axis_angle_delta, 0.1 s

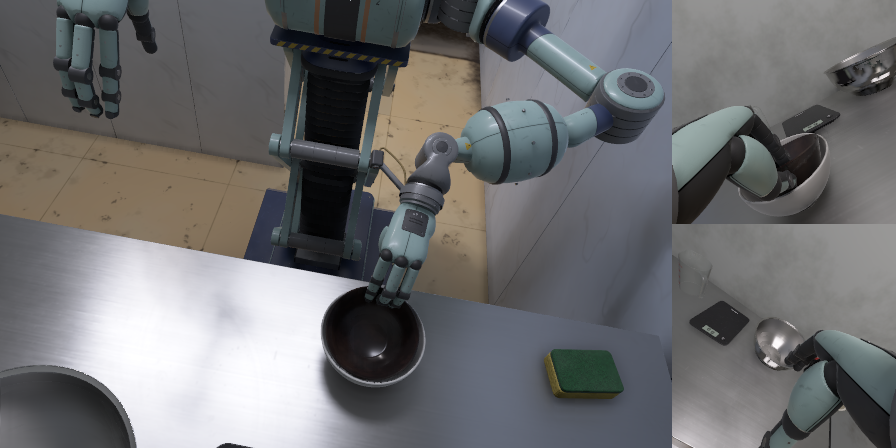R 576 -180 366, 0 0 -100, 100 0 0, 96, tips 15 -12 123, 21 106 124, 4 106 125, -13 107 122. L 617 140 82, 44 -18 -88, -89 3 -46, 0, tips 16 -39 124, 21 -53 126, 4 -52 124, -13 -55 122. Camera 1010 88 714, -63 -3 -78, -16 98 9

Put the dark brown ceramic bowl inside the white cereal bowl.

right position: 0.0 0.0 0.0; rotation: 0.58 -0.72 0.37 0.1
left position: 0.0 0.0 -0.1; rotation: 0.09 -0.99 0.06 0.1; thumb: 0.0 0.1 0.0; index: 0.1 0.0 0.0; middle: 0.0 -0.1 0.0; ring: 0.0 -0.1 0.0
